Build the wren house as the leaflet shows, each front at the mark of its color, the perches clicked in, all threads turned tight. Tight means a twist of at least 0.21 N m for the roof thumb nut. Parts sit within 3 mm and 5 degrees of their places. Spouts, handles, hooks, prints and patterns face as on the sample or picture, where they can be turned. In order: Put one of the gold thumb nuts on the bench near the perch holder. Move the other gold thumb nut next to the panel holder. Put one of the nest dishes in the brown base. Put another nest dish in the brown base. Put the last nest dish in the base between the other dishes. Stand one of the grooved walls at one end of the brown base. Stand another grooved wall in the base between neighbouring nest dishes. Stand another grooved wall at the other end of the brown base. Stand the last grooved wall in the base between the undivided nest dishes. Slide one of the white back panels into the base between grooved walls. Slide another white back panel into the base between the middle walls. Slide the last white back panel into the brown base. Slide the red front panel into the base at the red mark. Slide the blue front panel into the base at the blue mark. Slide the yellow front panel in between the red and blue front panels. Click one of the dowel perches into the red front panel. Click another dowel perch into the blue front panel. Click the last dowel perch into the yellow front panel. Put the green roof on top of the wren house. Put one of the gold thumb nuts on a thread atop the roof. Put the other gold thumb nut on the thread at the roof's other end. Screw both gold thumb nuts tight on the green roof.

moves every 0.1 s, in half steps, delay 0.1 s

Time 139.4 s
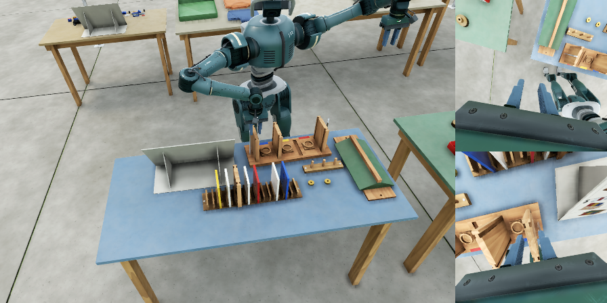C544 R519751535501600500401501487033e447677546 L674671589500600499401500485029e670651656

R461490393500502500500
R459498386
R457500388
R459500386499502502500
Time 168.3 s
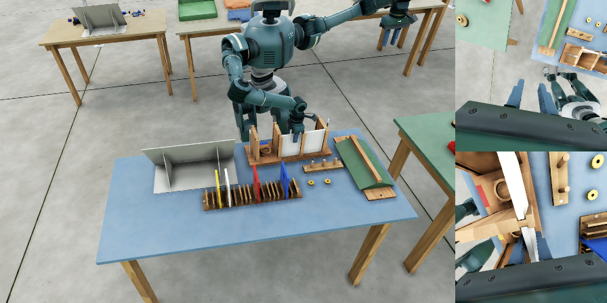C544 R569769541500600500513500401022e502685529 L674671588500600499401500485029e670651656

R500494500
R500476500
R498452499
R495422496
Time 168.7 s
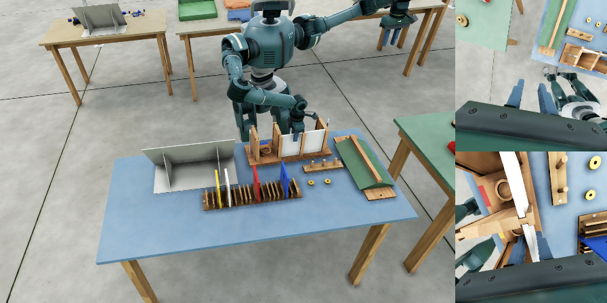C544 R569764541500600500513500401022e501682528 L674671588500600499401500485029e670651656

R483412485500506500504
R460434467500522500500
R433466449500538500500
R416486434500546500500
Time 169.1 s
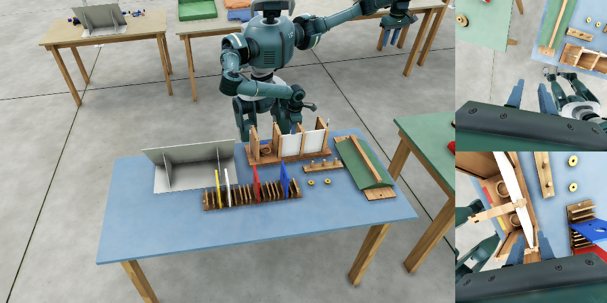C544 R561750534501600500497500400026e489675529 L674671589500600499401500485029e670651656

R407496427502550501500e412496516
R406502425502552501500e415494521
R406502425500552500500
R407500427500550500500
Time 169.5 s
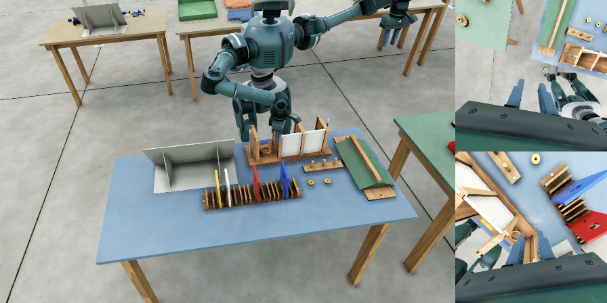C544 R540749518501600500459501409026e469674533 L674672588500600499401500485029e670651656

R407500427500550500500
R406500425499550502500
R406500425499550502500
R407500424499552502500e467500519
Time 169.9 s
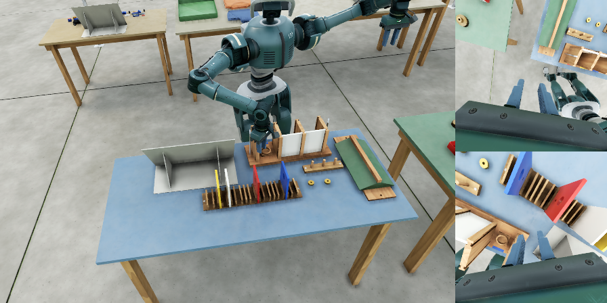C544 R519749501501600500428501431026e457676539 L674671588500600499401500485029e670651656

R409500425500550500500
R407500424500550500500
R406502425499550502500
R409502428499550502500
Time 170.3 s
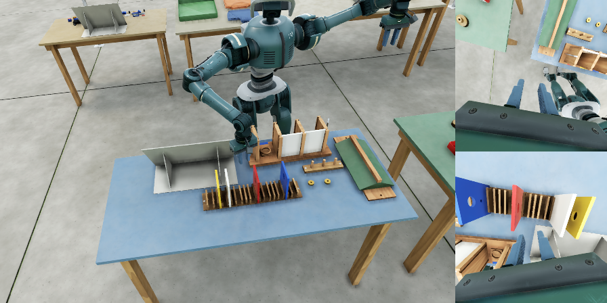C544 R499749485501600500407501464026e453677542 L674671588500600499401500485029e670651656

R418514436499546502500
R440542453500532500500
R464570471500518500500
R488584487
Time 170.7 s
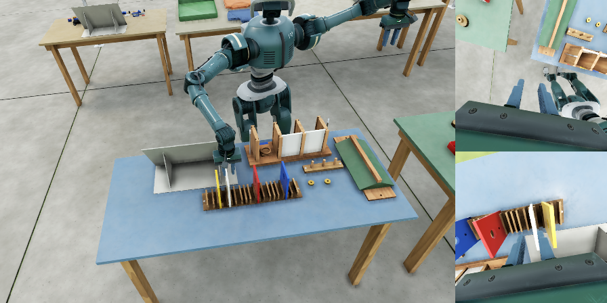C544 R485758474502600500401502489026e456682540 L674671588500600499401500485029e670651656

R498582496e523524489
R502560501499500502500
R502536501
R500518500
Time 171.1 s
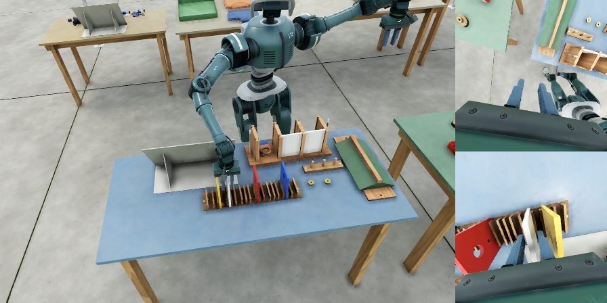C544 R484772474501600500400501490026e460686537 L674671588500600499401500485029e670651656

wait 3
R500500500
hold
hold
R500500500500500500474
hold
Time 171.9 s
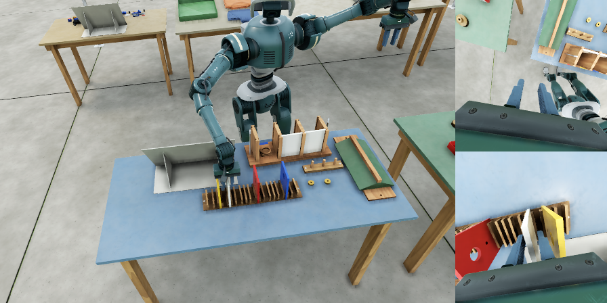C544 R484772474501600500401501490026e460687537 L674671588500600499401500485029e670651656

hold
hold
hold
hold
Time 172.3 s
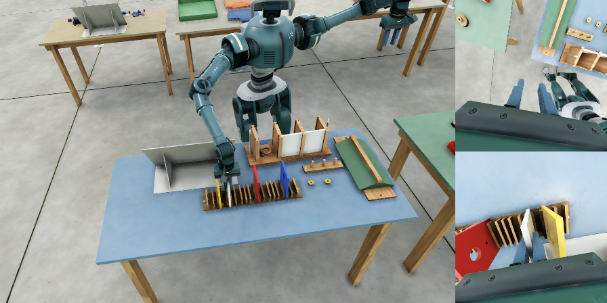C544 R484772474501600500401501490008e460687537 L674671588500600499401500485029e670651656

R500494500
R500476500
R500450500
R500416500
R502396501
